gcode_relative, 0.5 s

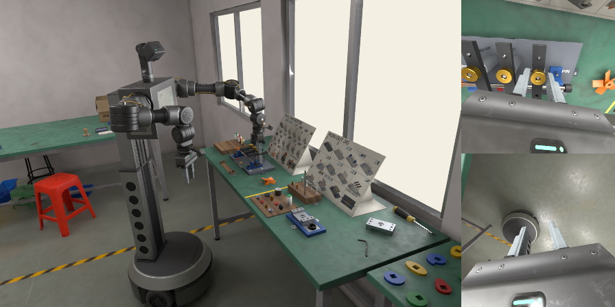R 364 -433 217, 0 0 -100, -17 -98 0, 41. L 610 200 102, 0 0 -100, 35 -94 0, 33. Base. Camera 802 -1638 810, -19 91 -36, 98 17 -7

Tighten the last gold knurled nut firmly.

T2 G91 G1 X-0.6 Y-0.3 Z0.2 A0.0 B0.0 C62.4 S32.7
